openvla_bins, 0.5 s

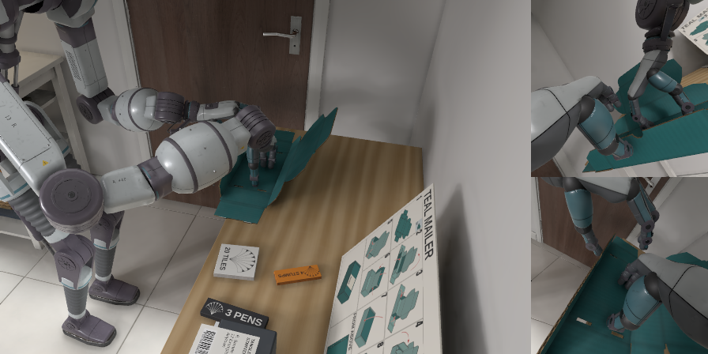R -13 -17 1297, -1 80 60, 32 -57 76, 75, tips 22 11 153, 30 107 154, 6 106 154. L -50 -126 1328, 68 58 45, -73 54 41, 85, tips 20 -2 152, 30 -108 155, 6 -108 155. Base. Camera 1593, 2 -80 -60

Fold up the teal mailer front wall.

128 128 128 128 128 128 166 128 128 128 128 128 128 128 128 128 152 135 127 128 122 138 151 129 124 128 128 128 128 128 128 128 128 128 128
